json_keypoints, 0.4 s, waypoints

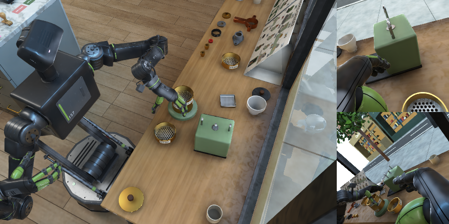R 228 -285 289, -6 99 -13, 100 7 7, 96, tips 15 -12 123, 21 106 124, 4 106 125, -13 107 122, -28 104 102. L 459 155 131, 16 -29 -94, -95 -32 -6, 96, tips 15 20 118, 21 -114 120, 4 -115 121, -13 -115 117, -28 -112 97. Base. Camera 798 -412 1085, -30 49 -82, 89 46 -5
{"right": {"points": [234.7, -403.8, 305.1, 169.9, -289.0, 285.6, 285.4, -281.1, 293.2], "thumb": [14.9, -12.1, 123.0], "index": [21.1, 105.7, 124.2], "middle": [4.0, 106.3, 125.3], "ring": [-12.5, 106.7, 121.6], "little": [-28.1, 104.4, 102.2]}, "left": {"points": [439.3, 190.0, 243.6, 403.6, 136.3, 127.0, 513.4, 173.1, 134.2], "thumb": [15.2, 20.1, 118.4], "index": [21.2, -114.0, 119.8], "middle": [3.8, -114.7, 120.8], "ring": [-12.7, -115.0, 117.1], "little": [-28.0, -112.0, 96.8]}, "base": [0.0, 0.0, 0.000]}

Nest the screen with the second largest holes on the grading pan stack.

{"right": {"points": [234.8, -404.0, 305.4, 169.9, -289.2, 286.0, 285.4, -281.3, 293.6], "thumb": [14.9, -12.0, 123.1], "index": [21.1, 105.6, 124.2], "ring": [-12.6, 106.7, 121.6]}, "left": {"points": [441.8, 148.6, 184.9, 403.7, 96.7, 68.2, 515.0, 128.6, 75.3], "thumb": [14.9, 20.4, 118.8], "index": [21.4, -114.2, 119.5], "middle": [3.8, -114.6, 120.8], "ring": [-13.2, -114.2, 117.5], "little": [-28.0, -112.2, 96.8]}}
